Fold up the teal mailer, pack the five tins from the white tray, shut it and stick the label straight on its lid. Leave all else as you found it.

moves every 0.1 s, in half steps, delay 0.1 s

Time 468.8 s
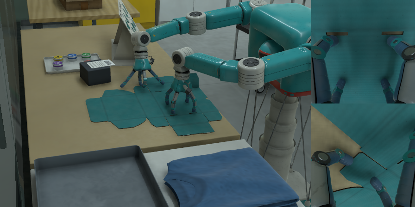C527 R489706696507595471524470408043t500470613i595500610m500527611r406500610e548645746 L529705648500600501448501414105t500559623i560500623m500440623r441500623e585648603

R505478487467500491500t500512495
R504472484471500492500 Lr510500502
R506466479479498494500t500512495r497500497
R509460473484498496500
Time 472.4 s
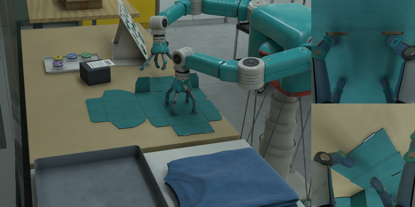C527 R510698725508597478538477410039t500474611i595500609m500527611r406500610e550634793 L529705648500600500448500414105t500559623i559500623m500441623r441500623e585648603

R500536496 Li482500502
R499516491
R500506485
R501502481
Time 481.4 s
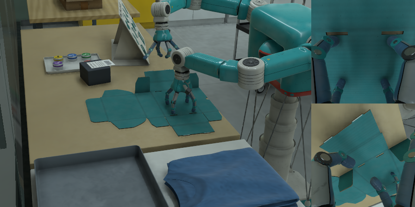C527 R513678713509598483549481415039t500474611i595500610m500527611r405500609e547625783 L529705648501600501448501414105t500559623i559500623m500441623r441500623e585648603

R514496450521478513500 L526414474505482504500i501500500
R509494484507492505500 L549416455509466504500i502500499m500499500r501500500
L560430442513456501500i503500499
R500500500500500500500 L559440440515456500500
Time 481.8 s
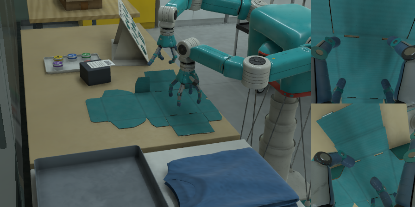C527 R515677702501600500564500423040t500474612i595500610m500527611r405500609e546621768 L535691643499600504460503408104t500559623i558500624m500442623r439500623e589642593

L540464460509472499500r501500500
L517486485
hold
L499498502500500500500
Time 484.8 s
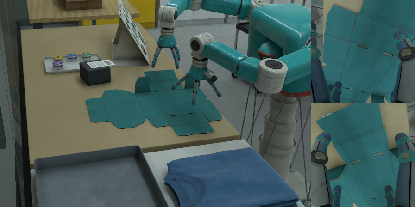C527 R515678702501600500564500423126t500427623i573500623m500572623r427500623e546621768 L543684634498599510480509402126t500571624i593500611m500428623r407500611e597640581

hold
R516502455500482500500t500509500i491500500m500491500r509500500 L545516486508492497500t500491500m500508500
R529508408500464500500t500513500i488500500m500487500r512500500 L587538471514484493500t500487500m500512500
R536510385499456502500t500512500i489500500m500488500r511500500 L607548460518480492500
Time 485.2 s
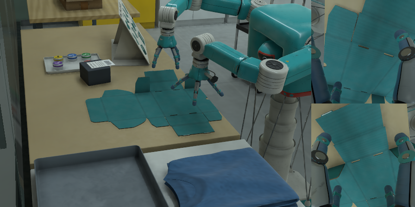C527 R516678699501600500567499426126t500429623i570500623m500570623r429500623e546621765 L546685634498599512482511402126t500570623i596500608m500429624r404500608e600641579

R533516397499460502500t500508500i489500500m500489500r511500500 L600542467516480493500t500492500m500509499
R524546432500472500500t500506500i489500500m500489500r511500500 L563524484509488495500t500494500m500510499
R513578464500486500500t500505500i491500500m500495500r510500500 L524508495503496497500t500495500m500510500
R503596488499494502500t500505500i496500500m500496500r504500500 Lt500495500m500511500
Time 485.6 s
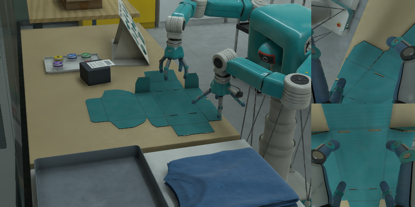C527 R523684678501600501585500448099t500443623i555500624m500555623r444500623e548626746 L565694628500598522496522403100t500557623i596500608m500444623r404500608e616647566

R501592498t500504500i501500500m500499500r500500499 Lt500494500m500512499
R502568501i490500500m500488500r510500500 Lt500493500m500511496
R502546501t500499500i498500500m500498500r502500500 L502496501t500492500m500512492
R502532501t500503500i495500500m500495500r506500500 Lt500492499m500513489
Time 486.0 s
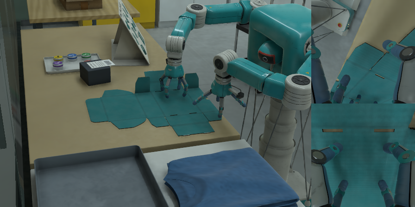C527 R523703677500600500587500450088t500448623i550500624m500550623r450500623e548636743 L566694627501597522496522403079t500550623i596500608m500457622r404500608e616647565

R502534501t500503500i502500500m500504500r497500500 Lt500493497m500512492
R502536501r497500500 Lt500492494m500504495
Rt500501500i502500501m500505500r496500500 Lt500490491m500503498
Lt500488491m500503499
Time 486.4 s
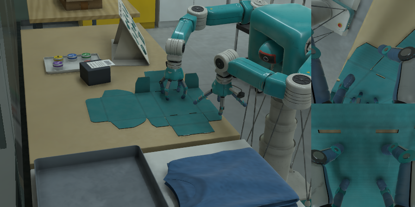C527 R523705676500600500587500450084t500450623i548500622m500546623r453500623e548637742 L566694628501598522496522403056t500540620i596500608m500471612r404500608e616647565

Ri503500502m500506501r495500501 Lt500491497m500504499
Lt500496501i498500502m500511495r503500503
Rt500502500m500507501r494500501 Lt500504502i499500500m500501500r499500500
Rm500508501 L494498498t500501497
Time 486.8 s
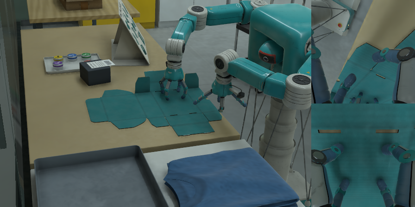C527 R523705676500600500587500450084t500450623i548500622m500547622r453500622e548638742 L566694628501598522496522403039t500528614i596500609m500475610r404500609e616647565

Rr493500501 L493498497t500499496i501500499
R503534503i504500503m500509501 Lt500496497
Rr492500501 Lt500500499m500501500r499500499
Rm500510501r491500501 Lt500499500i503500497m500499500
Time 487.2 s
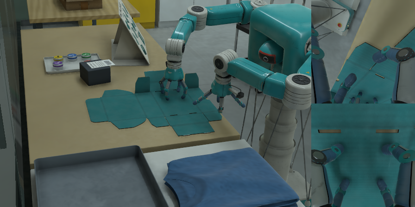C527 R523705676500600500587500450084t500450623i549500622m500547622r453500623e548638743 L566694628501598522496522403041t500528611i594500611m500474611r405500609e616647566

R503534503500500500500i505500503m500509501 Lt500499500
Rt500499500r490500501 L496510498
L496546498i503500497r498500498
Ri506500502r490500500 L496572498
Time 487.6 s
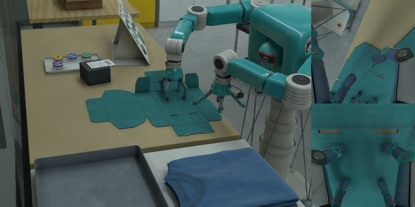C527 R523705676501600500587499450087t500451623i548500623m500551624r453500623e549638742 L566695627501598522496522403040t500527611i594500610m500474611r405500610e616647566

Rm500504500r489500500 L497560501
Rm500503500 L496534505
Ri507500502m500502500r488500500 L494514509
L495506513
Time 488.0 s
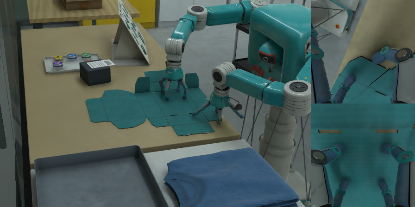C527 R523705676501600501587499450089t500450623i548500623m500553624r451500623e549637742 L565707628501598522496522403040t500527611i594500610m500474611r405500610e617654567

Ri508500502m500501500 L493504517t500500501
L493502517
Rm500500499r492500500
Ri509500501m500499499r493500500 L494504510
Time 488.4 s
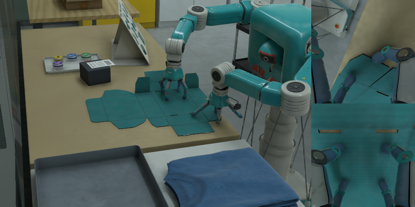C527 R523704676501600501587500450089t500450623i548500623m500553624r448500623e549638742 L565707630501598521496521402042t500529610i594500610m500473611r405500610e615654568

Rr494500500 Lt500496501
R503536503m500498500
R503536503i509500501m500498500r494500500 Lt500495501
Rr495500500
Rm500498500 L494502509509504499500t500494501
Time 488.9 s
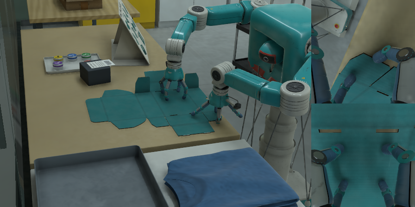C527 R523705676500600501587500450088t500450623i549500623m500552623r449500623e549637742 L565707630501598521497521402042t500529611i594500610m500473611r405500610e614654568

Ri509500501m500497500 L494496510520504499500t500494501
Ri509500502m500497501r495500501 L494490509530502499500t500493501
Rm500497501 L494486509538502498500t500492500
Ri509500502r496500501 L494484509538502498500t500491498
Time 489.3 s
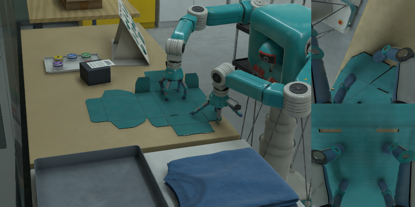C527 R523705676500600501587500450088t500450623i549500623m500551623r449500623e549638742 L565705630501595531497531405043t500530613i594500610m500473611r405500610e618655566

Rm500496501 L494478509532502500500t500490497
L494472510528502501500t500488495
L493464517522502500500
Rm500496500 L490460524t500487494
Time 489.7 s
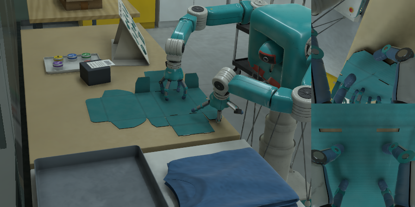C527 R522705676500600501587500450087t500450623i550500623m500551623r450500623e549637742 L565701630502587550497550414044t500531614i594500610m500473611r405500610e623657564

Ri509500501 L490456530
L489464539500502500500
Rm500496500 L486482546498500499500t500498501
L480494554500496500500t500502502
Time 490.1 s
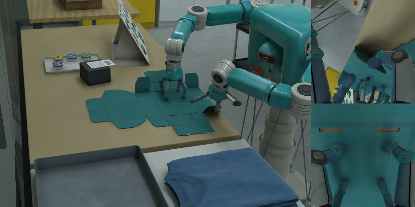C527 R522705676500600501587500450086t500450623i550500623m500549623r450500623e549637742 L563693634502585553497553415031t500518607i595500610m500473611r405500610e620654565

Rm500497500r496500500 L474494558500492500500t500506505
L471490561500490500500t500508506
Ri508500501m500498500 L471492561502490501500t500507504
Rr496500501 L473504560503492499500t500506503
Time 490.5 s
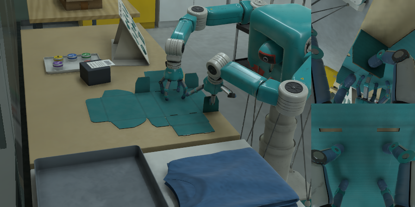C527 R522705676501600501587500450085t500450623i550500623m500549623r450500623e549637742 L558691646499585552501552415035t500522610i595500610m500473611r405500610e612655570

L475516555500492500500
L478526547500494500500t500503501
Rm500499501 L485532537t500501500
L489536528500498500500
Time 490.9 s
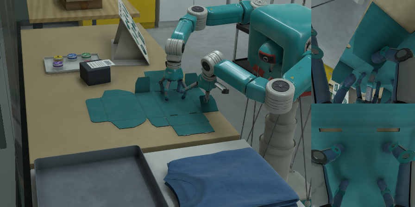C527 R522705676500600501587500450085t500450623i550500623m500549623r450500623e549637742 L553694658496585553506553415041t500528613i595500610m500473611r405500609e604657578

Ri507500501 L492534519t500500499
L495526511
Lt500499499
Rm500500501 L499508502
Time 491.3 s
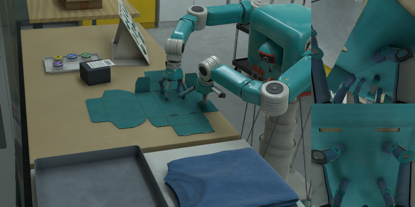C527 R522705676501600500587500450085t500450623i550500623m500549623r450500623e549637742 L552701662496585553506553415041t500528611i595500610m500473611r405500609e602661581

hold
hold
Rm500501500 L501478487501500498500
L504448469498500499500t500500501
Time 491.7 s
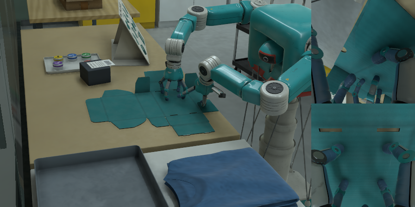C527 R522705676501600500587499450085t500450623i550500623m500549623r450500623e549638742 L552701662496586552507552415040t500527611i595500610m500473611r405500609e602661581

Rr497500500 L502422447489498500500
Ri506500502 L495420433479496498500
L460450423478494495500
Rm500502500 L426488416483490495500
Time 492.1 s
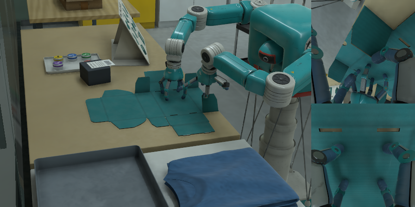C527 R522705676501600500587500450085t500450623i550500623m500549623r450500623e549638742 L551686650495590542509543410040t500527612i595500610m500473611r405500609e603650576

L408512413486488497500
Rr497500501 L402518412486488498500
L399520413484488496500
L400520416486488497500
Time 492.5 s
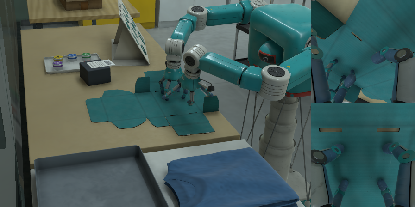C527 R522705676501600501587500450085t500450623i550500623m500549623r450500623e549638742 L532689630495595532518532407040t500527612i595500610m500473611r405500609e599646580

Ri505500502 L414522426487490499500
Rm500503501 L426524437487492499500
L443536455489494500500
Rr498500501 L466560477
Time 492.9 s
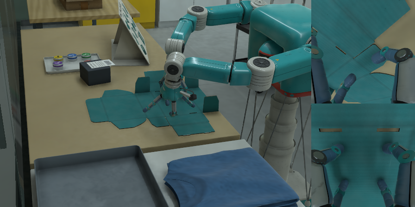C527 R522705676500600501587500450085t500450623i550500623m500549623r450500623e549637742 L515694615495597523525524406040t500527612i595500610m500473611r405500609e590643592

L483570493497498501500
L494554500
L495528507
Rm500504500 L495512511
